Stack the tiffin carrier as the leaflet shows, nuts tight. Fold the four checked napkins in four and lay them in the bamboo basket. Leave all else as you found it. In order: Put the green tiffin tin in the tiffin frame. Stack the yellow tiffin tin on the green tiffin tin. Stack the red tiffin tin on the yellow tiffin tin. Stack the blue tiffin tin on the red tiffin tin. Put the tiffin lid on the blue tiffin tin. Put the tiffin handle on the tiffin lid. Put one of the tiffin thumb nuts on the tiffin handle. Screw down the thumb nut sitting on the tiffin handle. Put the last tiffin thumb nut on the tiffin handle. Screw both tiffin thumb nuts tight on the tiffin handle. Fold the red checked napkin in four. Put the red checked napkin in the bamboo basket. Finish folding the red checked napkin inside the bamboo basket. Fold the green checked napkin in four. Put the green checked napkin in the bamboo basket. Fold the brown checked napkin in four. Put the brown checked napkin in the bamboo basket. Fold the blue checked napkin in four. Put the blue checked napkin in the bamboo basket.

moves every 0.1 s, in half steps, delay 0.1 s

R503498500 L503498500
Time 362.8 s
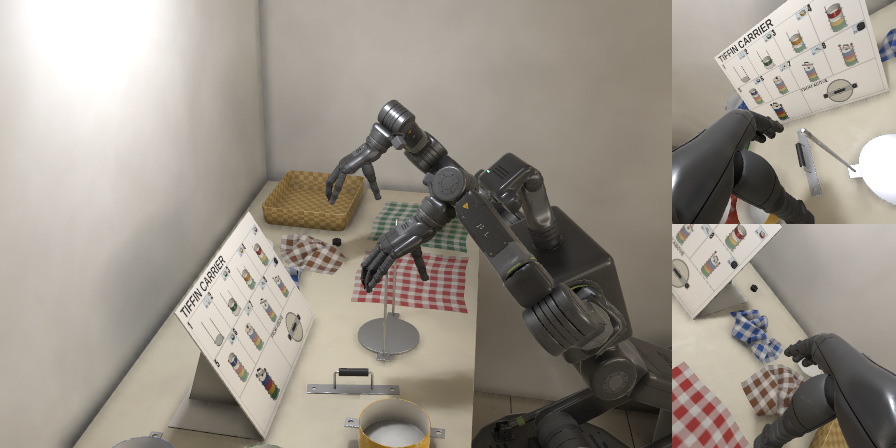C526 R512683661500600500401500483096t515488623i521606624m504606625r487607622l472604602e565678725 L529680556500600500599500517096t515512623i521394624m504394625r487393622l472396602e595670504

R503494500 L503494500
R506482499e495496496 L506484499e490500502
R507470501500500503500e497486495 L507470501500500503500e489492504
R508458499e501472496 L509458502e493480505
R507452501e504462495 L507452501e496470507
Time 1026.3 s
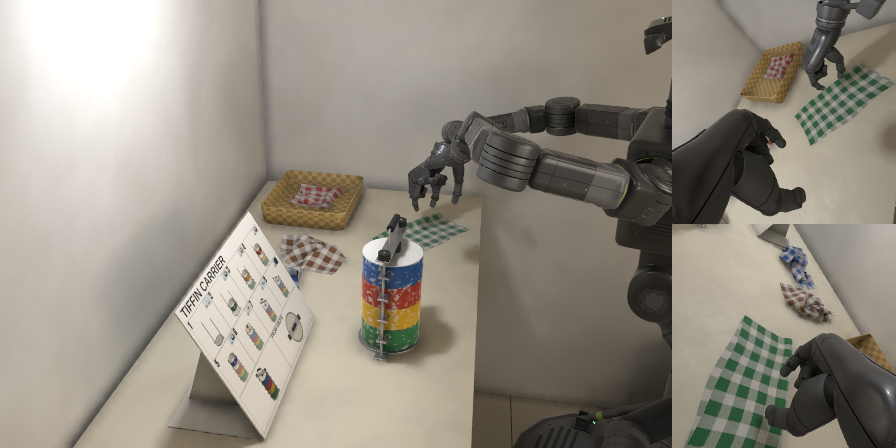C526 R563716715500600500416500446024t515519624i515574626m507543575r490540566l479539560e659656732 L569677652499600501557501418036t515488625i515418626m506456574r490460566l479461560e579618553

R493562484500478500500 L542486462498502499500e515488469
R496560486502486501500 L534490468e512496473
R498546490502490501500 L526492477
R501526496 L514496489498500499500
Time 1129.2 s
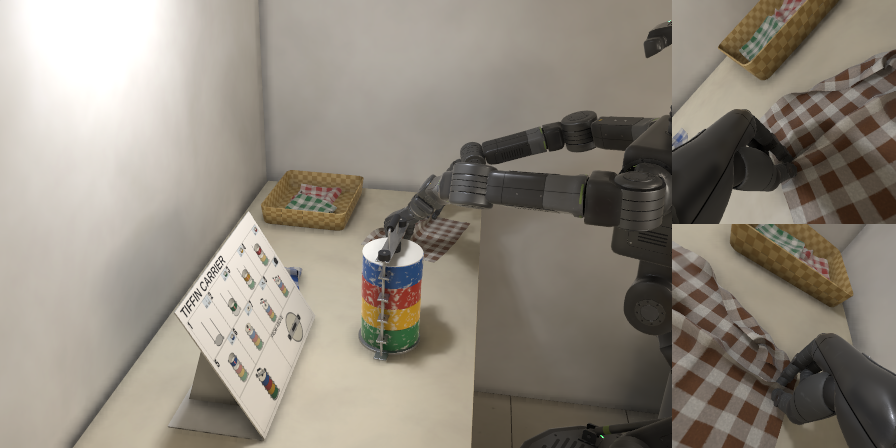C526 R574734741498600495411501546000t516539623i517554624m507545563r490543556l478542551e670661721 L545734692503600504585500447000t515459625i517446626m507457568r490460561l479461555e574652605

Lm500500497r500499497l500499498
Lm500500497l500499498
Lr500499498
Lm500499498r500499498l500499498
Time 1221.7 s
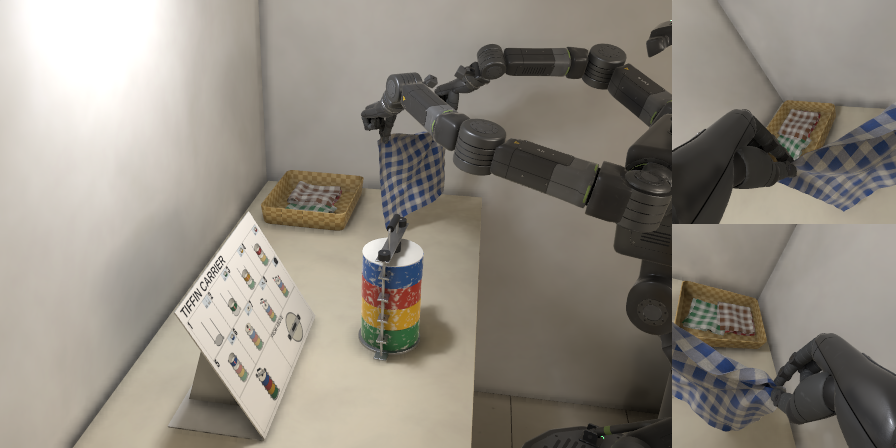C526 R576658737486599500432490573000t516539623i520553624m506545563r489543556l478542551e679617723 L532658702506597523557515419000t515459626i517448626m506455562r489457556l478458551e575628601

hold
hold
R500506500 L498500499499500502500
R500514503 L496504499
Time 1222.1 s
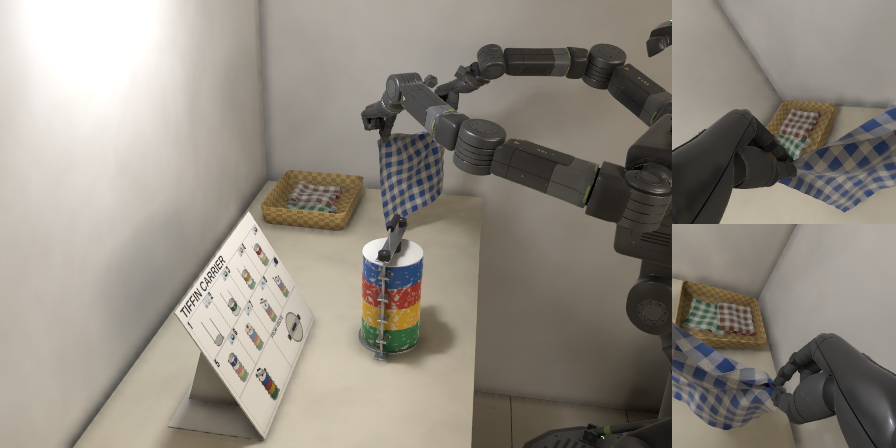C526 R576658738486599500432490573000t516539623i520553624m506545563r489543556l478542551e679617723 L532658702506597522557515419000t515459626i517448626m506455562r489457556l478458551e575628601

R501526506498500499500 L496510499499500504500
R501532508497500497500 L494512501499500504500
R499536507497500497500e492514501 L494512501496500505500
R499536507497500497500e490512500 L494512501496500505500
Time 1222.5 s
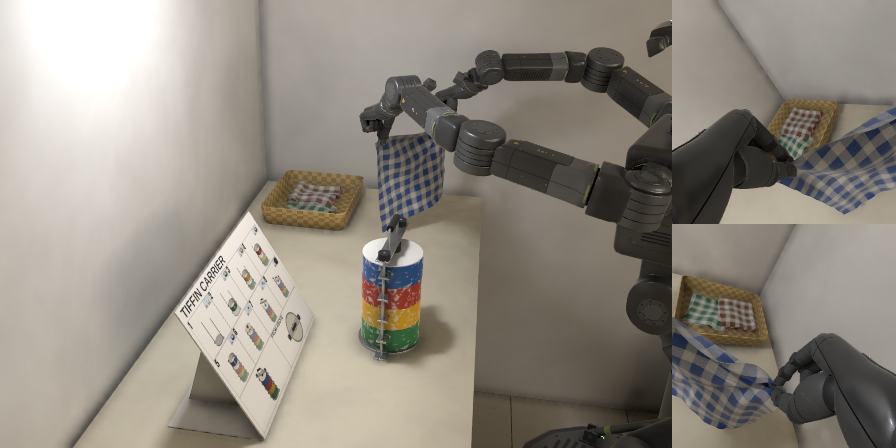C526 R576665739487599499432492573000t516539623i520553624m506545563r489543556l478542551e679620724 L530661703503598521557516419000t515459626i517448626m506455562r489457556l478458551e576629602

R499534507 L496512502
R502534507497500497500 L494514501499498504500
R501526506 L494510501497498503500
R500518503 L496506499497500503500
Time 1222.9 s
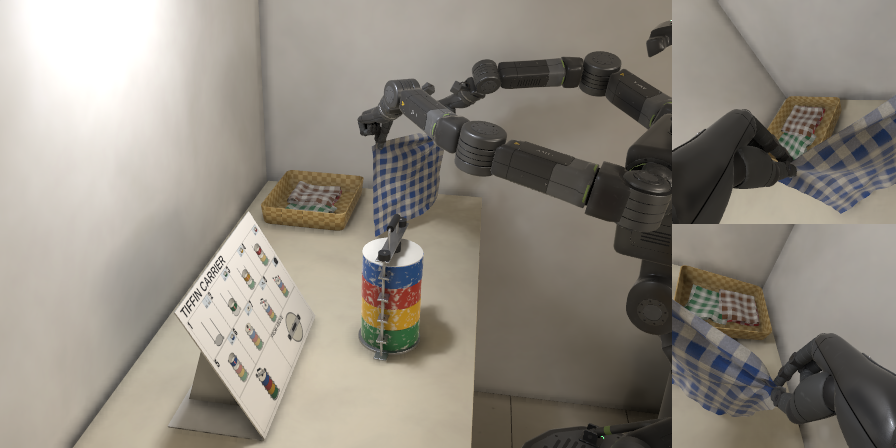C526 R575672741489599497432495573000t516539623i520553624m506545563r489543556l478542551e678622724 L529664704500598519557516419000t515459626i517448626m506455562r489457556l478458551e577630604

R500508500
hold
hold
hold
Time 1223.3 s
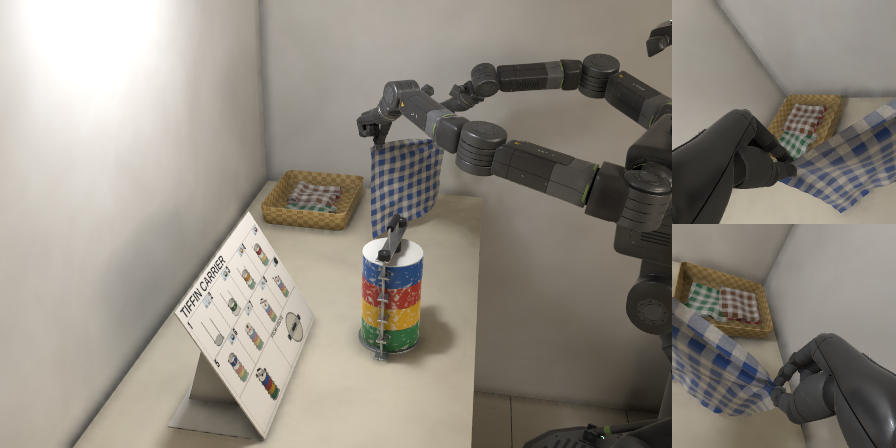C526 R575673741488599497432494573000t516539623i520553624m506545563r489543556l478542551e677623724 L528664704500598519556515419000t515459626i517448626m506455562r489457556l478458551e577630605

hold
L503498497
hold
hold
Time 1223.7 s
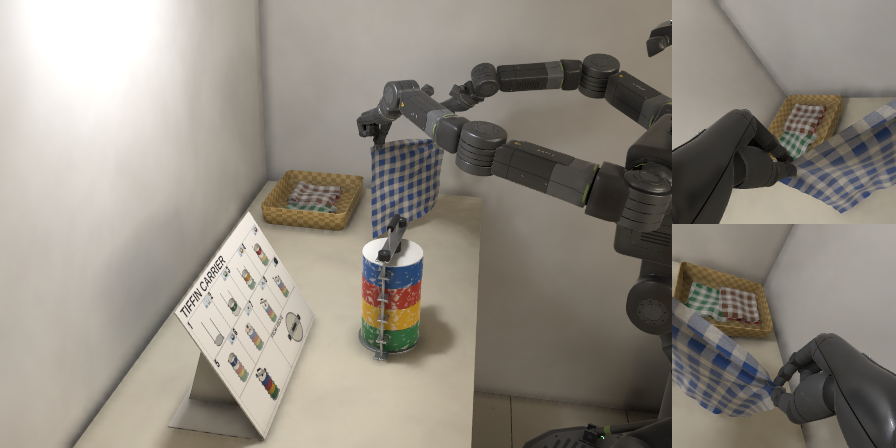C526 R575673741488599497432494573000t516539623i520553624m506545563r489543556l478542551e677623724 L528664704500598519556515419000t515459626i517448626m506455562r489457556l478458551e577630605

hold
hold
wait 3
R505506494 L506504492
R509514489 L510514488
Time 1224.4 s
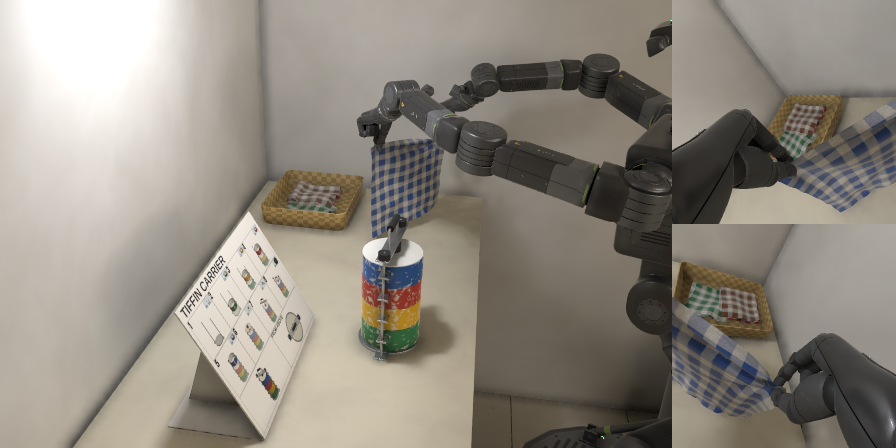C526 R575673741488599497432494573000t516539623i520553624m506545563r489543556l478542551e678623724 L528664704500598519556515419000t515459626i517448626m506455562r489457556l478458551e577630604

R514524480 L515524481498500499500
R515528476 L518530478497500497500e486502473
R519530474498500499500 L520532475497500497500
R522530474 L522530474497500497500
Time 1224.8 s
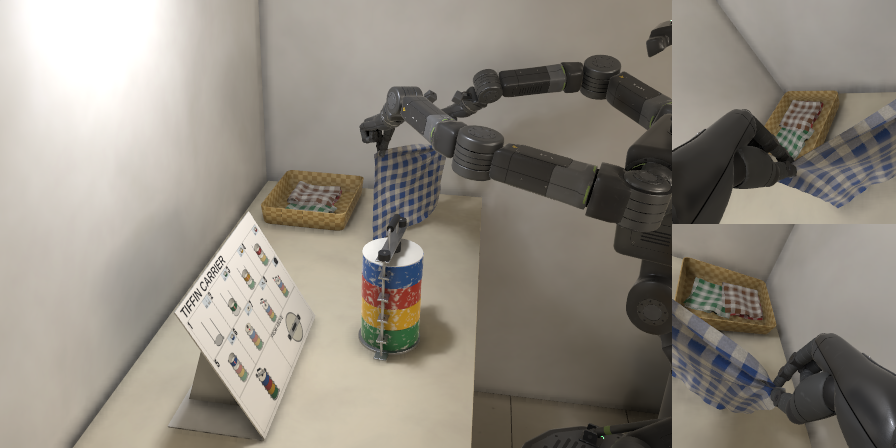C526 R578678738489599497432494573000t516539623i520553624m506545563r489543556l478542551e680625726 L531669701501598517557514419000t515459626i517448626m506455562r489457556l478458551e573631598

R523528472498500499500 L523528472497500497500
R523528469498500499500 L524526471497500497500
R523528472 L523528469497500497500
R523528472497500497500e507504504 L521528471497500497500
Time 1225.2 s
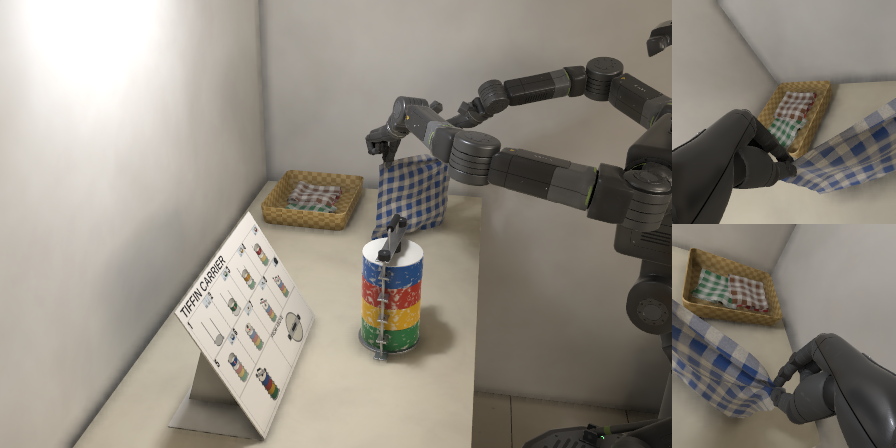C526 R582684733489599496432496573000t516539623i520553624m506545563r489543556l478542551e683627727 L535675695502599515557511419000t515459626i517448626m506455562r489457556l478458551e570632591

R521528471e507504504 L521528471497500497500
R521526471e507504504 L523528472497500497500
R523528472498500499500 L523526472497500497500
R523530472 L523530472497500497500
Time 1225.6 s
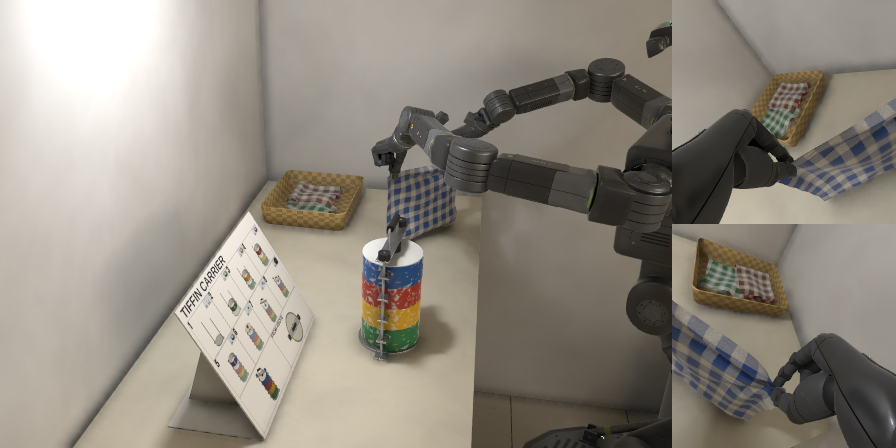C526 R586690728490599495432497573000t516539623i520553624m506545563r489543556l478542551e684627728 L540681690504599514557509418000t515459626i517448626m506455562r489457556l478458551e568633586

R522528474500500497500 L522528474497500497500
R522528474 L520530472497500497500
R522528474498500499500 L522530474496500499500
R522530474 L522530474496500499500e496502479
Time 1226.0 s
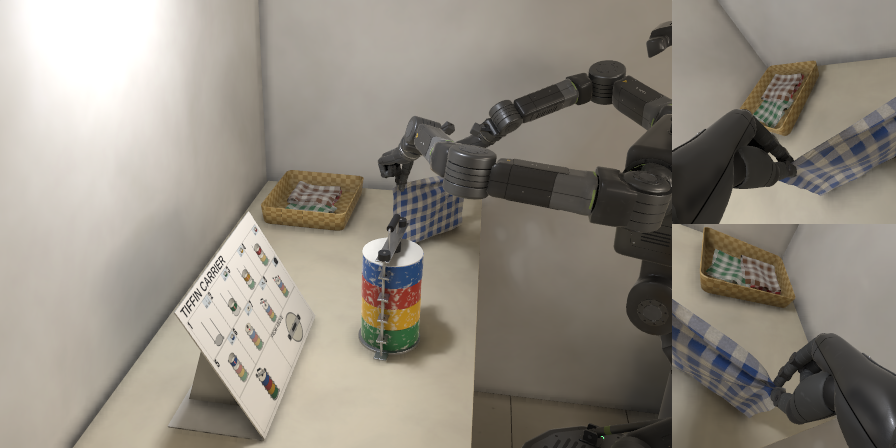C526 R590696723491599494432498573000t516539623i520553624m506545563r489543556l478542551e686630729 L544688685505599511557506418000t515459626i517448626m506455562r489457556l478458551e567635581

R522530474498500499500 L522528474e495504483
R522530474 L520528475497500497500e497504482
R522532474 L522530474
R520530475498500499500 L520530475497500497500
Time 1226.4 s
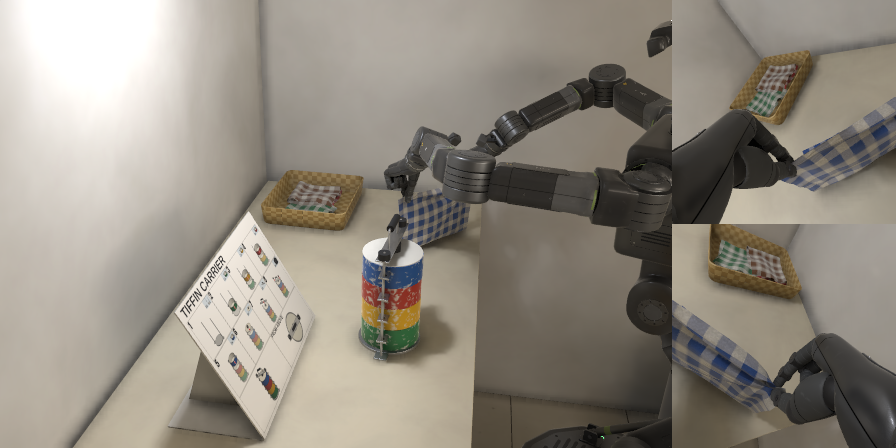C526 R594703718492599493432500573000t516539623i520553624m506545563r489543556l478542551e686632730 L548694680506599509557504418000t515459626i517448626m506455562r489457556l478458551e566636577

R520530475 L519532474495500496500
R520530475 L519530477
R516526480 L516524480497500497500
R513518485 L513516485
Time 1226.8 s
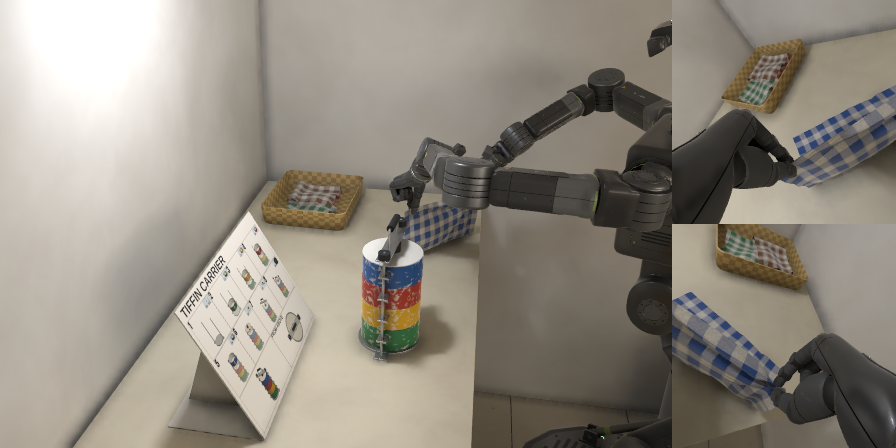C526 R598709713493599492432500573000t516539623i520553624m506545563r489543556l478542551e687636730 L551700676508599507557501418000t515459626i517448626m506455562r489457556l478458551e565638574

L506508492498500499500
hold
hold
L501498498
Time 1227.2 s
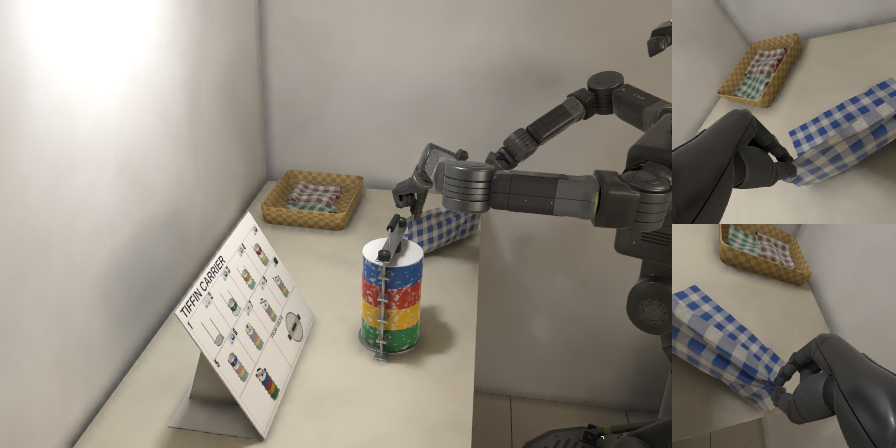C526 R599711712493599492432501573000t516539623i520553624m506545563r489543556l478542551e687636730 L552702675509599506557500418000t515459626i517448626m506455562r489457556l478458551e565639574

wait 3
R501504493e494496498 L501500498
R503512487502502501500 L500502500500502500500
R504518483502504501500 L500506500
R507522482500506500500 L498508499500504500500
